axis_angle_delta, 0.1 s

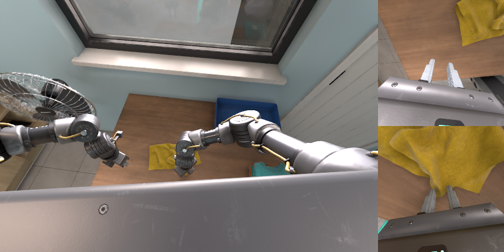R 302 1 16, 0 -1 -100, 64 -77 0, 28. L 328 299 141, -1 -1 -100, -50 -87 1, 31. Base. Camera 115 -3 855, 48 -3 -88, -6 -100 0

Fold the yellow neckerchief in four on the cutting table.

right position: 0.0 0.0 -0.3
